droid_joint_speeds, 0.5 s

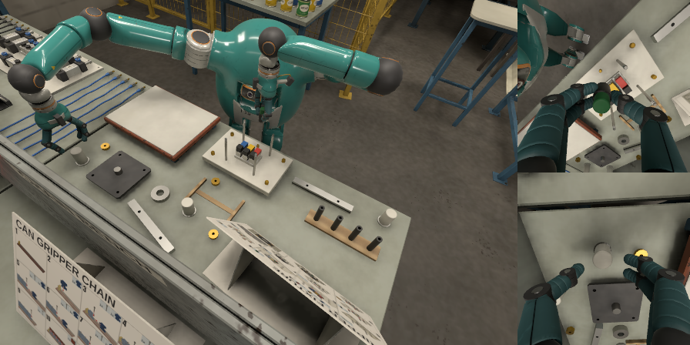R joints 104 105 -86 79 -73 86 24, 450 -582 92, -1 0 -100, -89 45 1, 56, tips 0 -37 145, 12 36 146, -12 36 146. L joints 131 50 -66 120 -61 94 121, 323 25 200, 0 0 -100, 95 32 0, 16, tips 0 16 145, 12 -16 146, -12 -16 146. Torso joints 407. Base. Camera 1008 22 765, -62 1 -79, -9 99 8

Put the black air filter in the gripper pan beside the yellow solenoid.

[-0.02, 0.00, -0.01, 0.01, 0.01, -0.02, -0.01, 0.55, 0.000, -0.003, 0.001, 0.000, 0.002, 0.001, 0.000, 0.002, 0.001, -0.26, -0.09, -0.21, 0.21, -0.39, -0.22, 0.11, 0.99, 0.000, 0.000, 0.000, 0.000, 0.000, 0.000, 0.000, 0.000, 0.000, 0.000, 0.000, 0.000, 0.000]
